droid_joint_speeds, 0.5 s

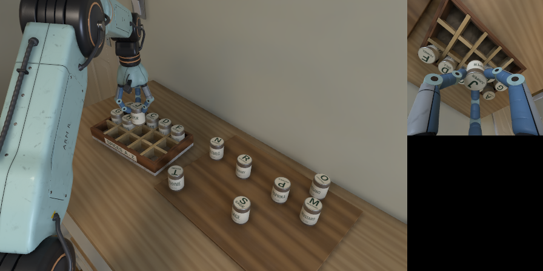R joints -35 43 69 -3 64 -64, 508 357 147, 1 0 -100, -18 98 0, 38, tips 0 -26 146, 23 14 146, -24 14 146. Torso joints 317. Base. Camera -14 -304 678, 63 47 -62, 61 -79 1

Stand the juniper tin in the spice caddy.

[0.01, 0.07, 0.06, 0.00, -0.12, -0.02, 0.84, 0.000, 0.000, 0.000, 0.000, 0.000, 0.000, 0.000, 0.000, 0.000, 0.000, 0.000, 0.000, 0.000]
